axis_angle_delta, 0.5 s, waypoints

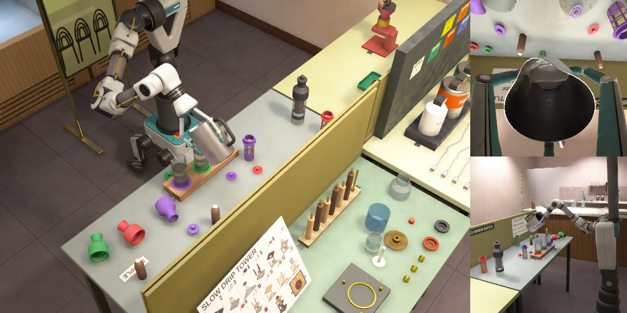R 739 -413 266, 74 4 -68, 29 89 36, 96, tips 0 -53 199, 48 27 199, -46 29 200. Base. Camera 1649 -1283 1546, -46 50 -73, 74 67 -1

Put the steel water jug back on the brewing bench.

position: -3.7 17.4 -1.7; rotation: -0.40 0.29 0.87 36.1; gripper: 8.1; thumb: 0.0 3.4 -0.5; index: -4.4 -2.4 -1.0; middle: 4.3 -2.6 -1.0
base: 0.0 0.0 0.0
